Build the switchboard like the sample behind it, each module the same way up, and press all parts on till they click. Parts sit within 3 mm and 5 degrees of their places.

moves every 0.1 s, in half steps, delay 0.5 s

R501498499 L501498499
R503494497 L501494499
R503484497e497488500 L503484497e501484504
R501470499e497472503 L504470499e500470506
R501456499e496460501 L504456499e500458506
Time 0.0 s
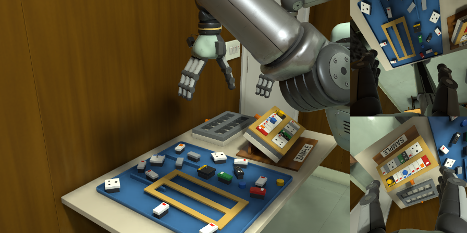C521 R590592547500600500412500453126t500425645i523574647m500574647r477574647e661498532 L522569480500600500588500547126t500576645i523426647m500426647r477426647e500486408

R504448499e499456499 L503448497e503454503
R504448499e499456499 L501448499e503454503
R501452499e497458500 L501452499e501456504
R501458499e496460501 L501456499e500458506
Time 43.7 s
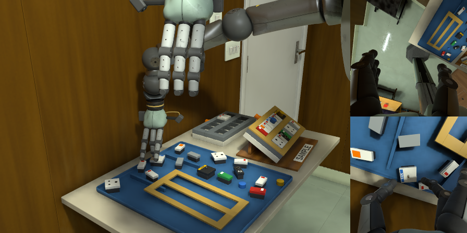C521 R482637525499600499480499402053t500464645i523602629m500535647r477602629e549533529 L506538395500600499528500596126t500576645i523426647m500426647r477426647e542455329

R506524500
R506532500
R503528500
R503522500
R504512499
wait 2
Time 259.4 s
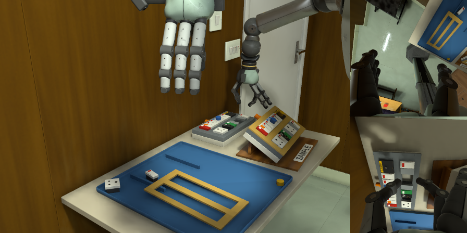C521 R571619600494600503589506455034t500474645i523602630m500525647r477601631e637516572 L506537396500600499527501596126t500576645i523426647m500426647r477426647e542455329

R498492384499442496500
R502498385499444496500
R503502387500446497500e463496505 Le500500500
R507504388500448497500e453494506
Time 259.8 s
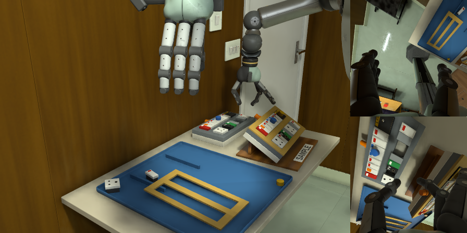C521 R569614577497600500600503499035t500473645i523602630m500526647r477602629e639515572 L506537396500600499528501596126t500576645i523426647m500426647r477426647e542455330

R507504388500448497500e440496507
R515512387500456497500e425496505
R515514390501468499500e415502500
R515516390500482500500e404510494
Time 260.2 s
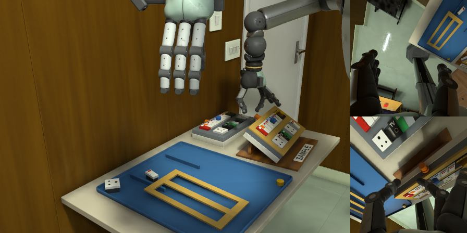C521 R569614551500600500591500541035t500473645i523602630m500526647r477603629e633515573 L506537396500600499527501596126t500576645i523426647m500426647r477426647e542455329

R517520390e394516487
R519526394e383524475
R520532393
R521540397500500500500
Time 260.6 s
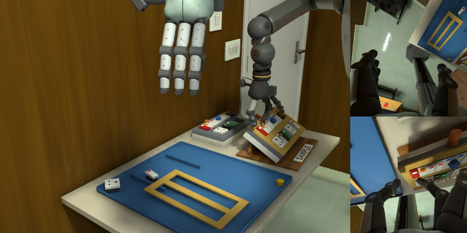C521 R572616527501600501572498569035t500473645i523602630m500526647r477603629e618515573 L506537396500600499528501596126t500576645i523426647m500426647r477426647e542455330

R520548407
R516556430
R511558456
R508546482
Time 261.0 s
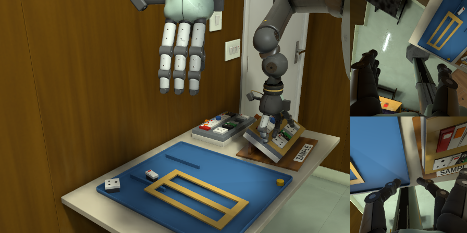C521 R576622503502600500571499571035t500473645i523602630m500526647r477603629e591520567 L506537396500600499528501596126t500576645i523426647m500426647r477426647e542455330

R504534496
R501518501
R503508500
hold
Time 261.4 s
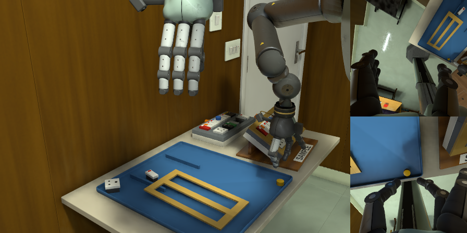C521 R579634487502600501571498570035t500473645i523602630m500526647r477603629e573534555 L506537395500600500528500596126t500576645i523426647m500426647r477426647e542455329

hold
hold
hold
hold
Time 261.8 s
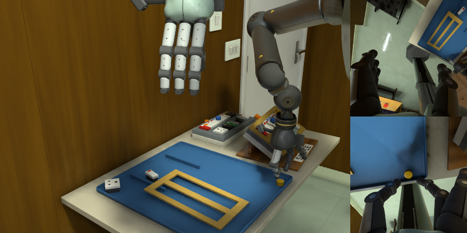C521 R580639487502600500571498570035t500473645i523602630m500526647r477603629e574538554 L506537396500600499528500596126t500576645i523426647m500426647r477426647e542455329

hold
R501500501
hold
R501500501
hold
R503500500
hold
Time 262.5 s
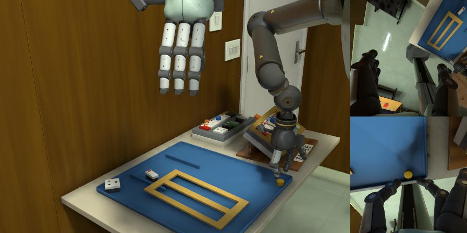C521 R580639487502600500571498571035t500473645i523602630m500526647r477603629e574538555 L506537395500600499528500596126t500576645i523426647m500426647r477426647e542455329

hold
hold
hold
hold
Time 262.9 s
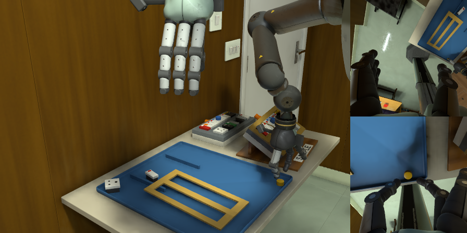C521 R580639487502600500571498570035t500473645i523602630m500526647r477603629e574538555 L506537395500600499528500596126t500576645i523426647m500426647r477426647e542455329

R500510500
R499524499
R500530500e503512497
R501528499e501510499
R503518500
R503510500
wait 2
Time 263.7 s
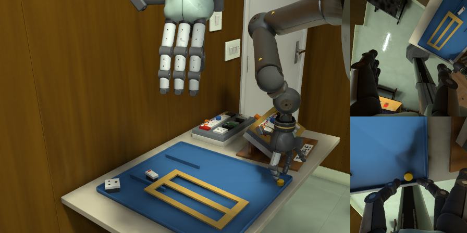C521 R580643487502600500571498570035t500473645i523602630m500526647r477603629e575540554 L506537395500600499528500596126t500576645i523426647m500426647r477426647e542455329

hold
Rt500504500m500497500
Rt500505500m500493500
Rt500505500m500490500
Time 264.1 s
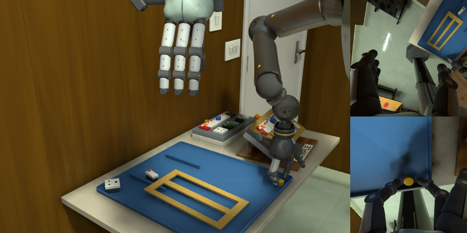C521 R580646487502600501571498570035t500473645i523602630m500526647r477603629e575541554 L506537395500600499527500596126t500576645i523426647m500426647r477426647e542455329

Rt500505500m500495500
Rt500505500m500495500
Rt500501500m500499500
Rt500505498i500499501m500490497r500498502
Rt500511496i500496503m500482493r500494505
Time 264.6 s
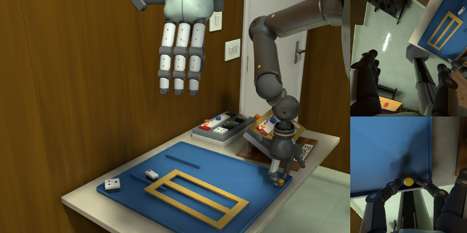C521 R580646487502600501571498570025t500477645i523602630m500520647r477603629e575541554 L506537395500600499528500596126t500576645i523426647m500426647r477426647e542455329

Rt500514494i500494505m500478490
Ri500494505r500494505
R501492499t500515495i500494505m500479491r500494505
R503476500i500494505r500493505
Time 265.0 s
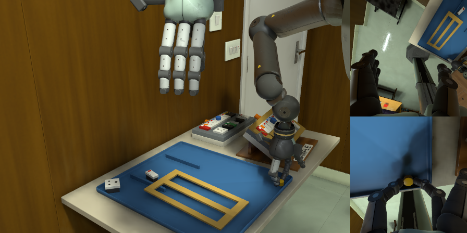C521 R580646487502600501571498570019t500480645i523602630m500517647r477602629e575541554 L506537395500600499528500596126t500576645i523426647m500426647r477426647e542455329

R501454501i500493505r500493505
R501430504500502500500r500493504
R499416523500508500500m500478490r500493504
R494412555500516500500i500498501r500494504
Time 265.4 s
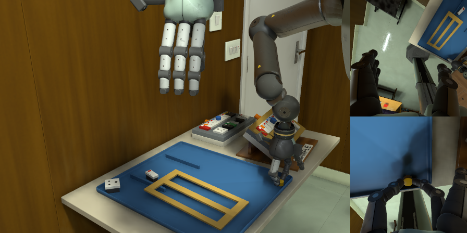C521 R580646487502600500571498570016t500481644i523596635m500515646r477596635e575541554 L506537395500600499528500596126t500576645i523426647m500426647r477426647e542455329

R492424585500522500500i500497501m500479490r500494503
R490440603500526500500e633430565
R488456613500528500500t500513495i500496502m500479491r500498501e643444549
R487466614500530500500i500494503r500497501
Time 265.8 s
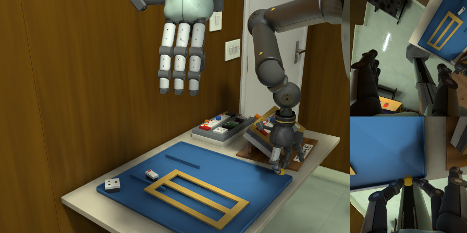C521 R579632489501600500573499569016t500482645i523589640m500515646r477587641e576532557 L506537395500600500528500596126t500576645i523426647m500426647r477426647e542455329

R485472616500530500500
R484478614501530501500i500495502
R482482616503532500500i500496502r500499500
R484486620501532499500
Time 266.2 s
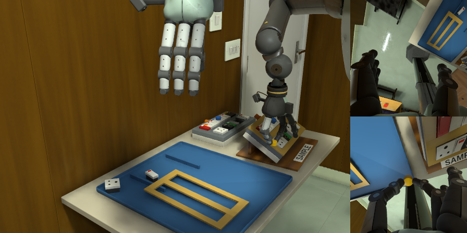C521 R576618511501600499584499554016t500482645i523585641m500515646r477581644e603517571 L506537396500600499528500596126t500576645i523426647m500426647r477426647e542455329

R484488620500532500500
R484492617501532501500
R484496617501532501500
R484500614501530501500
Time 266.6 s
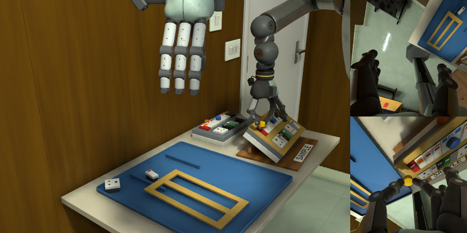C521 R572613536501600499595499533016t500482645i523579644m500515646r477578645e628515573 L506537396500600499528500596126t500576645i523426647m500426647r477426647e542455329

R484504614501530501500
R482506616503532500500
R482510616503532500500e455494504
R481516617501532501500e443494504
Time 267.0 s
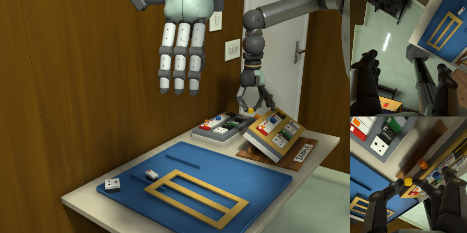C521 R567612564501600499600500508016t500482645i523578645m500515646r477578645e634515573 L506537396500600499527501596126t500576645i523426647m500426647r477426647e542455329

R484524614501530501500e431500505
R484534614503530500500
R486540593503526500500
R490552568503518500500
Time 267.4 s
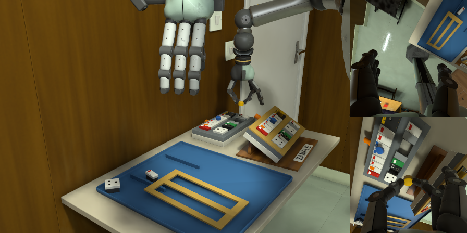C521 R563614590500600499599500485016t500482645i523578645m500515646r477578645e628514573 L506537396500600499527501596126t500576645i523426647m500426647r477426647e542455329

R496550539503512500500
R501540513
R503526500
R502512496
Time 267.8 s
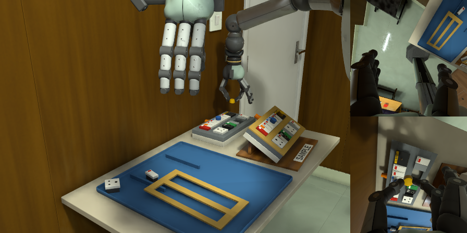C521 R559622614500600499593500464016t500482645i523578645m500515646r477578645e611516573 L506537396500600499528501596126t500576645i523426647m500426647r477426647e542455329

R502502496501500501500
hold
hold
R500498497
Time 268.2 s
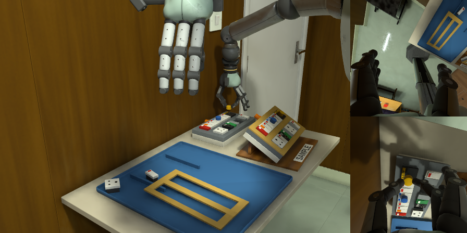C521 R558631620500600500591500459016t500482645i523578645m500515646r477578645e603522571 L506537396500600499528501596126t500576645i523426647m500426647r477426647e542455329

hold
hold
hold
hold
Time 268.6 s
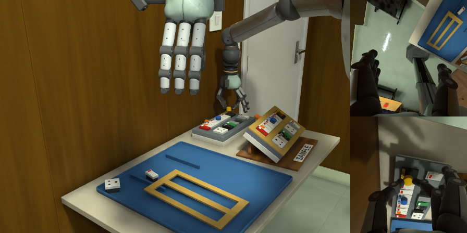C521 R558632620500600500591500459016t500482645i523578645m500515646r477578645e603523571 L506537396500600499528501596126t500576645i523426647m500426647r477426647e542455329

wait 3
R502496496
R500494494
hold
hold
R503498497
hold
R504500496
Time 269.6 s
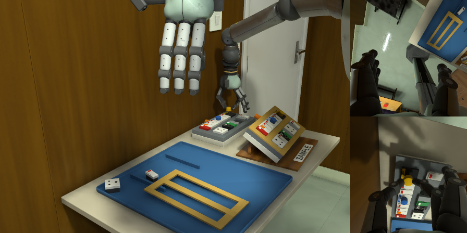C521 R558632619500600500591500459016t500482645i523578645m500515646r477578645e603522571 L506537396500600499528501596126t500576645i523426647m500426647r477426647e542455329

R506500495499500499500
R504502496
R502506496
R502508496
R500506497
R501504499
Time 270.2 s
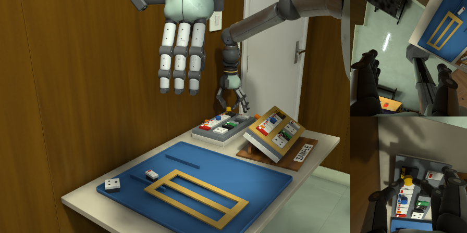C521 R559632619500600500591500459016t500482645i523578645m500515646r477578645e603523571 L506537396500600499528501596126t500576645i523426647m500426647r477426647e542455329

R503502497
hold
hold
hold
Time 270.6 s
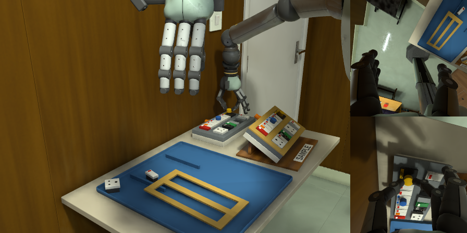C521 R559634619500600499591499459016t500482645i523578645m500515646r477578645e602524571 L506537396500600499528501596126t500576645i523426647m500426647r477426647e542455329

R502498496t500507498m500489496
R502500496t500500499m500499500
Rt500499500m500501500
hold
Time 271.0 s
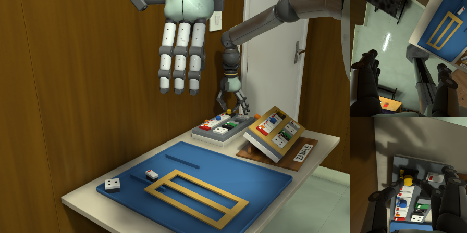C521 R559635619500600499591499459016t500482645i523578645m500515646r477578645e602524570 L506537396500600499528501596126t500576645i523426647m500426647r477426647e542455329

Rt500499500m500501500
R501494499
R501486499t500497500m500503500
R502480496t500497500
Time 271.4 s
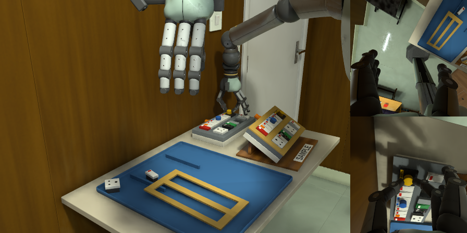C521 R559635619500600499591499459018t500480645i523578645m500516647r477578645e602524570 L506537396500600499528501596126t500576645i523426647m500426647r477426647e542455329

R503478497i500505498m500503500r500505498
R503480497t500499500i500514492m500502500r500514492
Ri500514492m500502500r500517491
Ri500513491r500516490
